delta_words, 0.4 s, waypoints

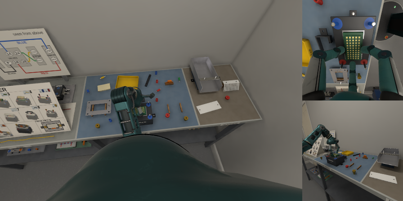R -86 677 356, -1 100 0, -41 0 -91, 48, tips 0 -32 152, 29 17 152, -28 16 152. Base. Camera 1648, 0 86 52, 100 0 0

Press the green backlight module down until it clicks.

R right 11 up 1 away 1 tipaway 0 close 19t500508500i494497500m506497500
